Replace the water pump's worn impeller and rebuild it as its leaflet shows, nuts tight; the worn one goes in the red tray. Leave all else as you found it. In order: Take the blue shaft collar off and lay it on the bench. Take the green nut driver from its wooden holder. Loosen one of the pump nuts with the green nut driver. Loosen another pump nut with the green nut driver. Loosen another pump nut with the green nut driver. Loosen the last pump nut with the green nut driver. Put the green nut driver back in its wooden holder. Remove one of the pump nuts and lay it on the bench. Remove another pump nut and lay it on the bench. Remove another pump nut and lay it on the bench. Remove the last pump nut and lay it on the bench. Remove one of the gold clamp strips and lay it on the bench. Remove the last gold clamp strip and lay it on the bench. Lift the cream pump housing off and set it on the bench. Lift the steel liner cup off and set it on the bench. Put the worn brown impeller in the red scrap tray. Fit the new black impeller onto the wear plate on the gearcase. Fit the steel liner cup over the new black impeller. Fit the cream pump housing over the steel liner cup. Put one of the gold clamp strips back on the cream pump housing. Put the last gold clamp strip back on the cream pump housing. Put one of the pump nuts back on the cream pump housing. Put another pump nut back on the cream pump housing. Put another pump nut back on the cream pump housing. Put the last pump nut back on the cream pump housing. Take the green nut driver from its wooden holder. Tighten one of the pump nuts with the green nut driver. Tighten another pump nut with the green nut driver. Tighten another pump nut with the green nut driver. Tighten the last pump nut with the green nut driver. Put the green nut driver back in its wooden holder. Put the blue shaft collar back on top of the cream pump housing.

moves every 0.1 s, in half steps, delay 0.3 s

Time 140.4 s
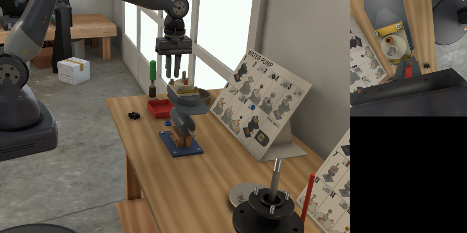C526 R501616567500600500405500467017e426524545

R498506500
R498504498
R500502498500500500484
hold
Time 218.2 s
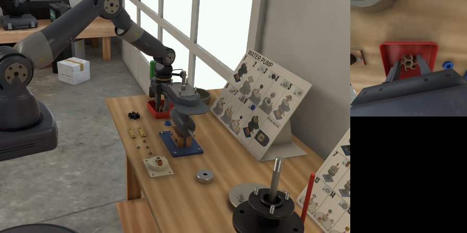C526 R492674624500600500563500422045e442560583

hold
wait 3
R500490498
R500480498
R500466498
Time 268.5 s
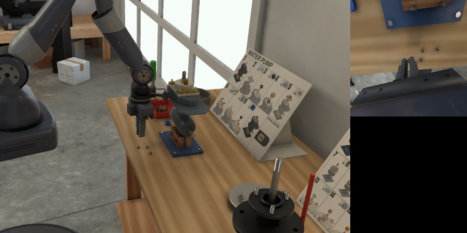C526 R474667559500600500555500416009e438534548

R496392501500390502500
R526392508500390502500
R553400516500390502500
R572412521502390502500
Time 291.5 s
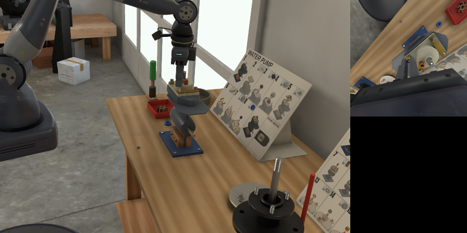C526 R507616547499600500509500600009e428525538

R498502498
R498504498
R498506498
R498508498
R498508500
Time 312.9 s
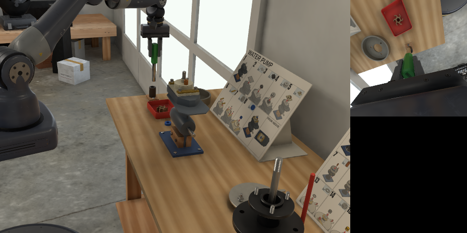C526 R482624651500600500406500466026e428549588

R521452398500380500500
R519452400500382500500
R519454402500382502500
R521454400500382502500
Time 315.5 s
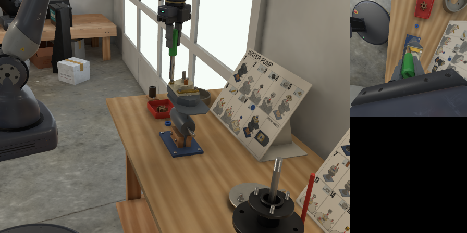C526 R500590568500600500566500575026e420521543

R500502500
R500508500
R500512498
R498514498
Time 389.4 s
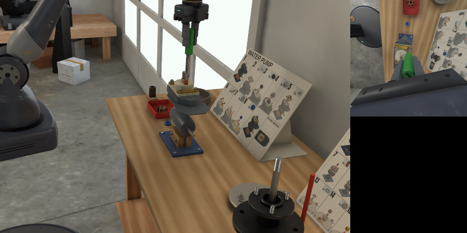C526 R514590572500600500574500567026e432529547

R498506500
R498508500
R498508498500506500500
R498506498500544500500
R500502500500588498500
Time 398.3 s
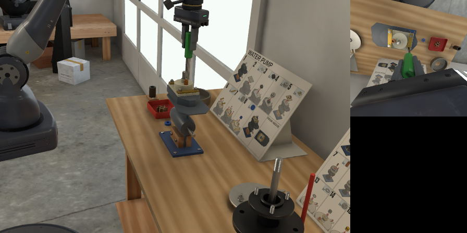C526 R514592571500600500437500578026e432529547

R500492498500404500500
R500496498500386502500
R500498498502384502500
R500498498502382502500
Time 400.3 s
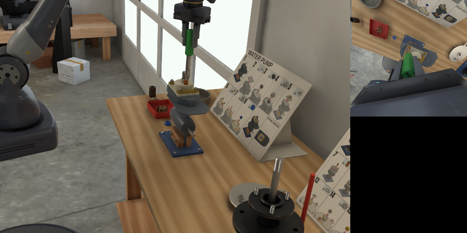C526 R514590572500600500590500457026e433530547

R498496498502384500500
R498498498500382500500
R497498496500390500500
R498498498500430500500
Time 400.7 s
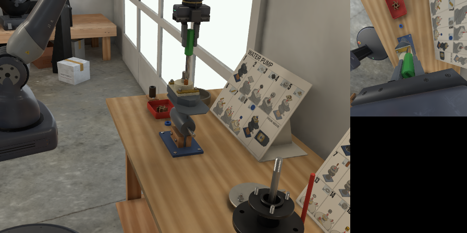C526 R514590572500600500591500542026e432529547

hold
hold
R498498498500500500500
hold
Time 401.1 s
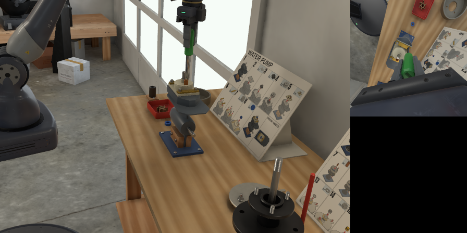C526 R514590572500600500548500588026e432529547

hold
R498500498
R498502500
R498506500
R498510498502506500500
R498506498500548500500
R498502500500594500500
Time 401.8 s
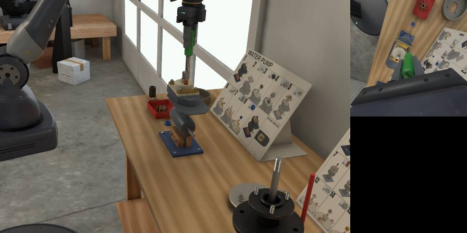C526 R514591572500600500548500588026e432529548

R500498500500614500500
R500498500500618500500
R500498500500618500500
R498498500500618498500
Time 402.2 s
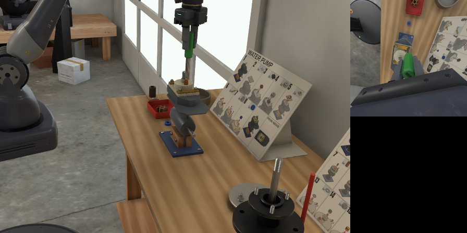C526 R514592572500600500575500566026e432529548

R498498500500620498500
R500498498500618498500
R500498498500616500500
R500498498500618500500
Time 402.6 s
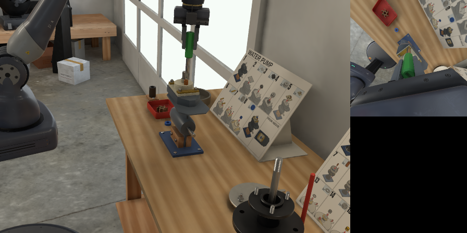C526 R514592572500600500599500484026e433530548

R500498498500618498500
R500498498500620498500
R500498498500618498500
R500498498500618498500
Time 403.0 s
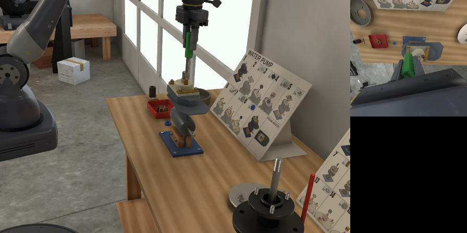C526 R514592572500600500551500414026e433530548

R498498498500620498500
R498498498500620498500
R498498498500620498500
R498498498500618498500
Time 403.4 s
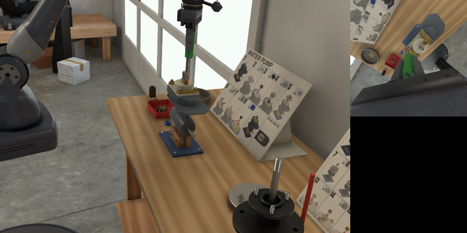C526 R514592572500600499465499406026e433530548

R498498498500620498500
R498498498500618498500
R498498498500620498500
R498498498500618498500
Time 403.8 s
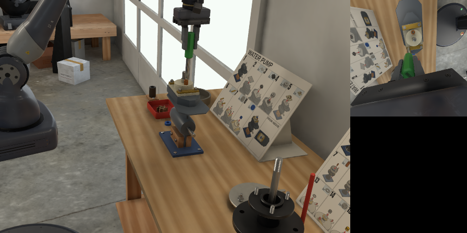C526 R514593571500600500405500469026e433530547

R498498500500620498500
R498498500500612498500
R498490500500566500500
R498484498500510500500
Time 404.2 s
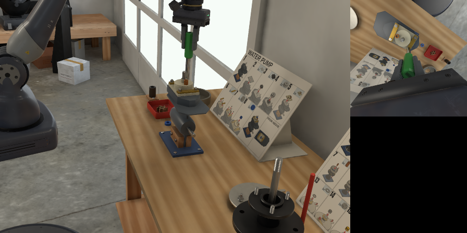C526 R514593571500600500415500553026e432529547

R498486498500450500500
R498494498502406500500
R500498498502386500500
R500498498500384500500
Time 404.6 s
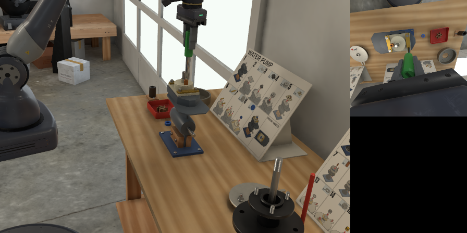C526 R514591571500600500450500586026e432529547

R500496498500384500500
R500498500500382502500
R500498498502380502500
R500498498502382502500
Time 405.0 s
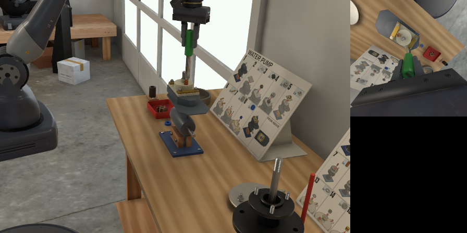C526 R514591571500600500404500527026e432529547

R500498498502384500500
R498498500500384500500
R498498500500382500500
R498498500502382500500
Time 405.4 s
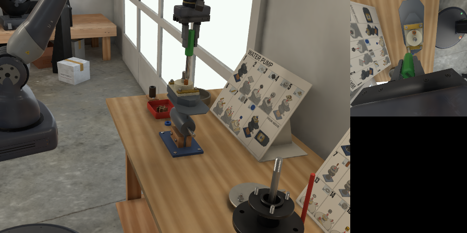C526 R514590571500600500418500443026e433530547

R498498500502382500500
R498496500500382500500
R498498500500384500500
R498498500500382502500
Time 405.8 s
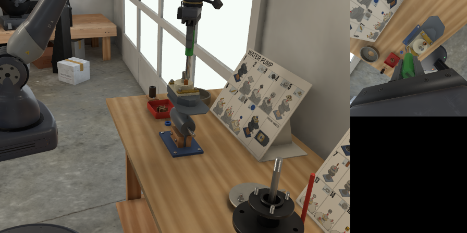C526 R514591572500600500492500400026e433530547

R496498499500382502500
R496498499502382500500
R496498499502382500500
R498498498500382500500
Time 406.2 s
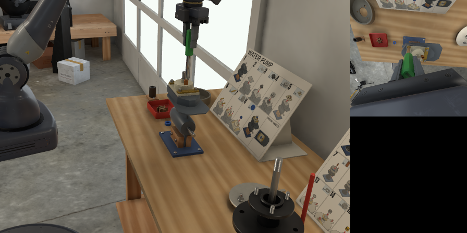C526 R514591572500600500571500430026e433530548

R498498498500382500500
R498498498502382500500
R498496498502380500500
R497496496500390500500
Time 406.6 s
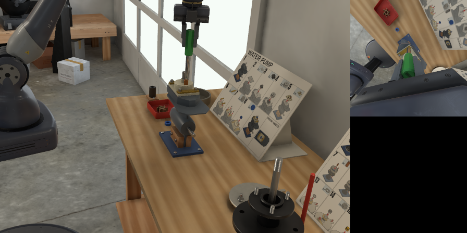C526 R514591572500600500599500510026e432529548

R498498498500430500500
R498498498500474500500
R498498498
hold
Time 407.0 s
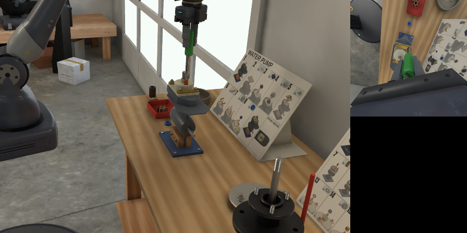C526 R514590572500600500557500582026e432529547

hold
R498500498
R498504500
R498508500
R498510498500508500500
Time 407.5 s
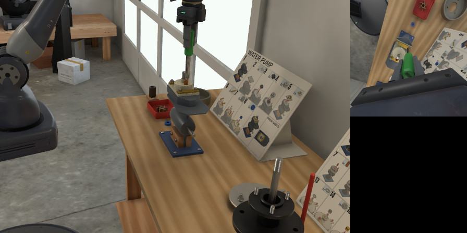C526 R513591572500600500547500588026e432529547

R498506498502546500500
R498500498502590500500
R500498500500610500500
R500498500500614500500
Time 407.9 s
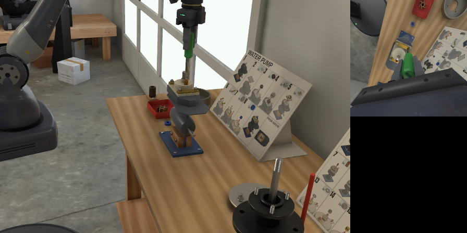C526 R513593572500600500553500585026e432529548

R500498500500614500500
R500498500500616500500
R500498500500614500500
R498498500500614498500
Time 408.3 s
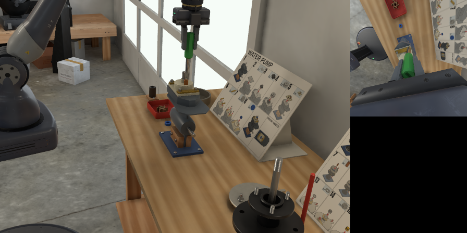C526 R514593572500600500598500520026e432529547

R498498498500614498500
R500498498500614500500
R500498498500614500500
R500498498500616500500
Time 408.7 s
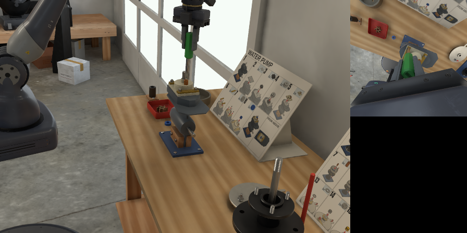C526 R514593572500600500579499439026e433530548

R498498498500614498500
R498498498500614498500
R498498498500614498500
R500498498500616500500
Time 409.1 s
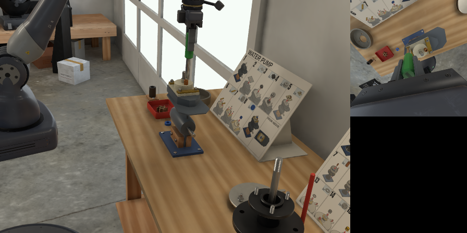C526 R514593572500600500506500400026e433530548

R498498498500614500500
R498498498500612498500
R496498499500614498500
R498498498500614500500
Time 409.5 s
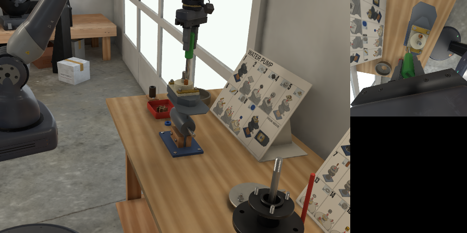C526 R514593571499600500429499430026e433530547

R498498498500606500500
R498498498500592500500
R498498498500580500500
R498498498500572500500
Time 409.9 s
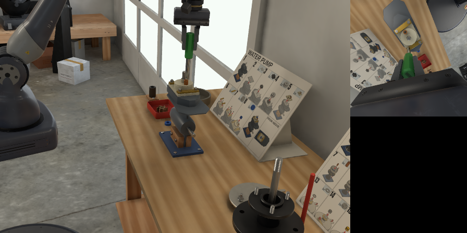C526 R514593571500600500400500506026e433529547

R498498500498564500500
R498498500498556500500
R498498498500536500500
hold
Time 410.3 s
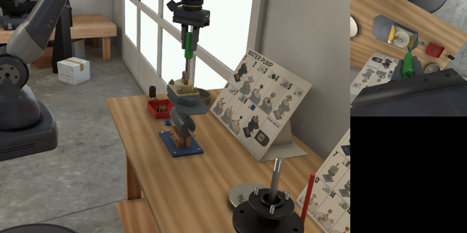C526 R514593571500600500419500558026e432529547

R498498498500508500500
hold
hold
R498496498500496502500
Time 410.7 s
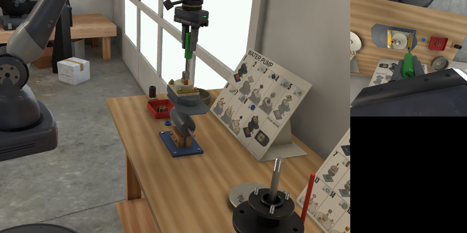C526 R514593571500600500431500573026e432529547

R498494498500488502500
R498488498500488500500
R494480501
R485472510500492500500
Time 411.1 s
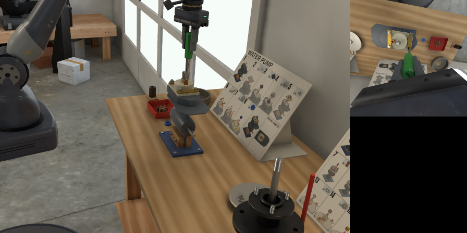C526 R514593571500600500430500572026e432529547

R474470526500486500500
R454482556500482500500
R436502585500478500500
R433520601500476500500
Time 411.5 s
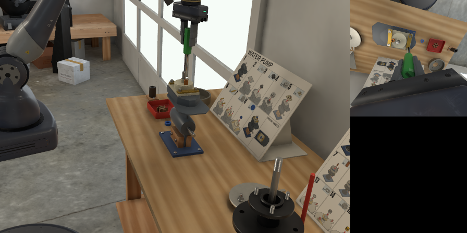C526 R512589573500600500425500566026e431529548

R437532605502478500500
R445542606502480500500
R450546607500478500500
R454552608500478502500
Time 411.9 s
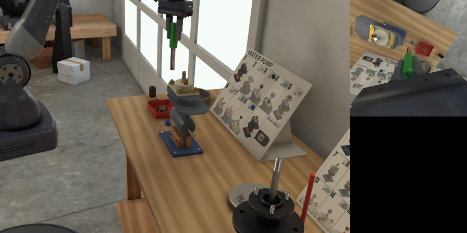C526 R499590592500600499415500553026e424525553

R460554607502478502500
R466558606502478500500
R468562606502478500500
R474566607502478500500
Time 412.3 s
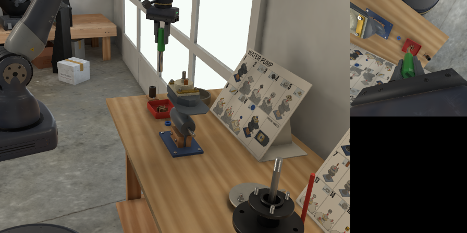C526 R489601616499600499408500539026e422528563

R478568607502478500500
R483570600500478500500
R488572593500480500500
R493564570502482500500
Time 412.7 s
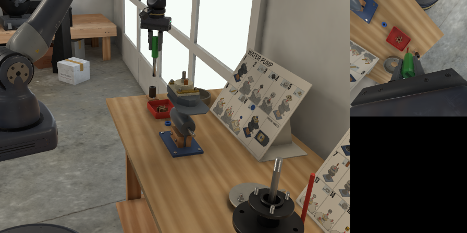C526 R482616639499600499403500523026e425538578

R497550545502486500500
R501524520
R501508504502498500500
hold
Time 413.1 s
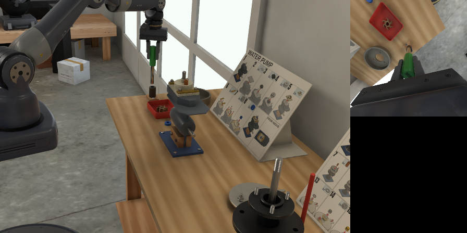C526 R480631658499600499400500509026e428554592

hold
hold
hold
R501496496
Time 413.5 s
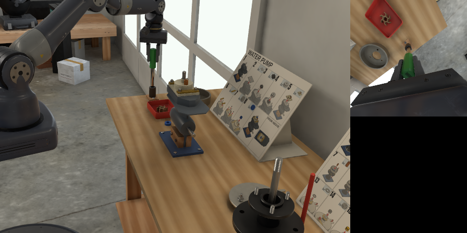C526 R480633659500600500400500507026e428557594

hold
hold
R499498496
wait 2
R500500498
R500504498
R500510498
R499512496
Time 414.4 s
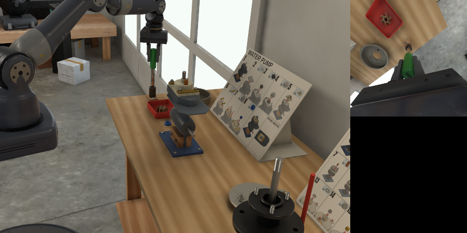C526 R480633659500600500400500507026e429557594

R499508496
hold
hold
R500512498
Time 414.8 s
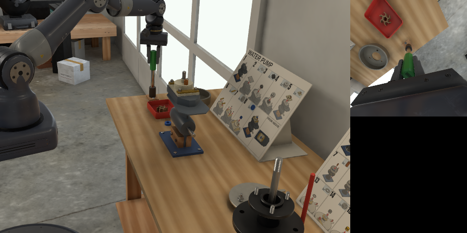C526 R480635659500600500400500507026e429558594

R500528498
R500538498500498500500
R500536498
R499528496
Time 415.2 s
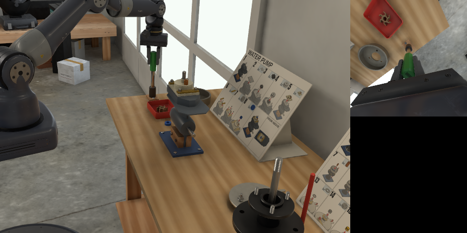C526 R480637659500600500400500507026e429558594

R500516498
R500506498
R500504498
hold
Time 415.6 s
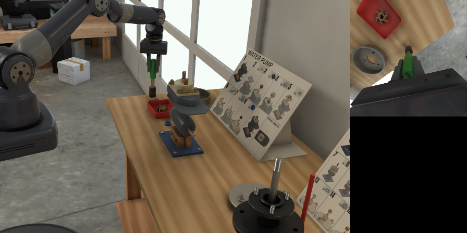C526 R480645659499600500400499506026e430561595

hold
R500498498500500498519
hold
hold
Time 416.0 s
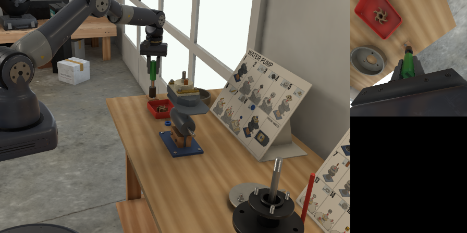C526 R480646659500600500400500506026e430562596

hold
hold
hold
hold
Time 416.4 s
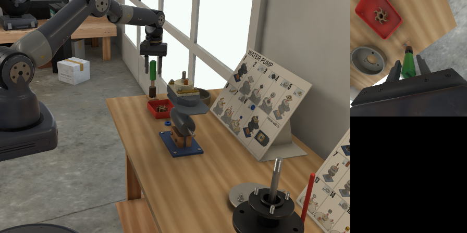C526 R480646659500600500400500506045e430562596

hold
hold
R499488496
R499478496
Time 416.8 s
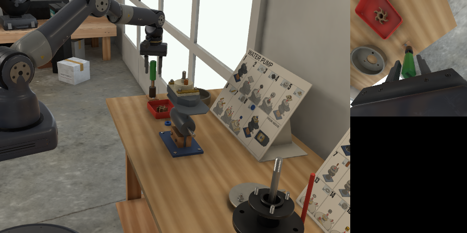C526 R480646659500600500400500506045e430562596

R500468498
R498462498
R498460498
R500460498
